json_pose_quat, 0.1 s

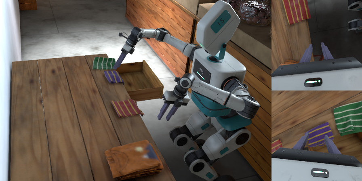R 584 -333 886, 49 2 -87, -46 -84 -28, 71. L 486 258 881, 27 -20 -94, -96 -1 -28, 40. Base. Camera 1077 1447 1864, -29 -80 -53, -95 30 6
{"right": {"position": [0.584, -0.333, 0.886], "rotation": [0.082, -0.928, 0.272, -0.243], "gripper": 0.071}, "left": {"position": [0.486, 0.258, 0.881], "rotation": [0.028, -0.690, 0.702, -0.171], "gripper": 0.040}, "base": [0.000, 0.000, 0.000]}

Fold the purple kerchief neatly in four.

{"right": {"position": [0.595, -0.332, 0.884], "rotation": [0.066, -0.946, 0.205, -0.242]}}
